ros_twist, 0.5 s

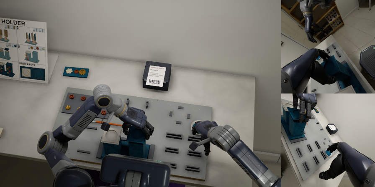R 409 -177 195, 0 0 -100, 87 50 0, 83, tips 15 -2 124, 24 95 126, 7 96 125, -10 40 66, -22 39 59. L 406 71 187, -1 -4 -100, -1 100 -4, 66, tips 15 -6 125, 24 -87 126, 7 -87 125, -10 -41 58, -21 -38 54. Base. Camera -411 -119 1621, 57 12 -81, 18 -98 -2

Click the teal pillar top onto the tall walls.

right_twist: {linear: {x: 0.000, y: 0.000, z: 0.000}, angular: {x: 0.00, y: 0.00, z: 0.00}}
right_gripper: {position: 0.083}
right_thumb: {thumb_x: 0.000, thumb_y: 0.000, thumb_z: 0.000}
right_index: {index_x: 0.000, index_y: 0.000, index_z: 0.000}
right_middle: {middle_x: 0.000, middle_y: 0.000, middle_z: 0.000}
right_ring: {ring_x: 0.000, ring_y: 0.000, ring_z: 0.000}
right_little: {little_x: 0.000, little_y: 0.000, little_z: 0.000}
left_twist: {linear: {x: 0.000, y: 0.001, z: -0.010}, angular: {x: 0.00, y: 0.00, z: 0.00}}
left_gripper: {position: 0.052}
left_thumb: {thumb_x: 0.000, thumb_y: 0.000, thumb_z: 0.000}
left_index: {index_x: 0.000, index_y: 0.000, index_z: 0.000}
left_middle: {middle_x: 0.000, middle_y: 0.000, middle_z: 0.000}
left_ring: {ring_x: 0.000, ring_y: 0.000, ring_z: 0.000}
left_little: {little_x: 0.000, little_y: 0.000, little_z: 0.000}
cmd_vel: {linear: {x: 0.000, y: 0.000}, angular: {z: 0.000}}
